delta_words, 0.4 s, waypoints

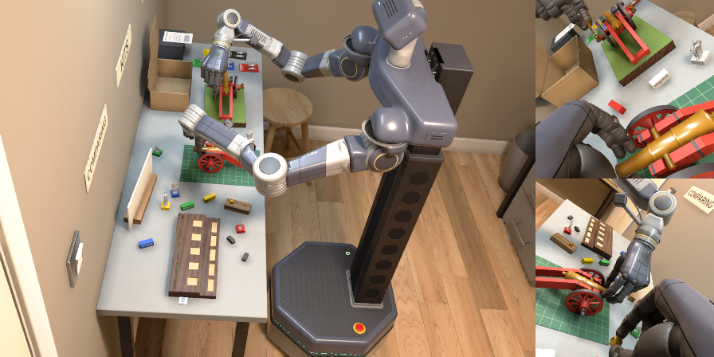R -40 1142 1608, -5 97 -23, -24 -24 -94, 1, tips 15 34 124, 16 57 125, 7 44 65, -10 42 58, -22 41 53. L -76 1242 1428, 3 100 2, 6 2 -100, 22, tips 14 -26 124, 23 -63 126, 6 -64 125, -10 -43 56, -22 -41 51. Base. Camera 2138, 8 69 72, 99 -12 0

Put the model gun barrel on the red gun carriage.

R right 1 down 1 away 1 close 1t500504499i501495498m500500500r500500500l501499501 L up 32 tipaway 0 open 6t500502500i501494500m500496500r500502507l501502506 B500500500
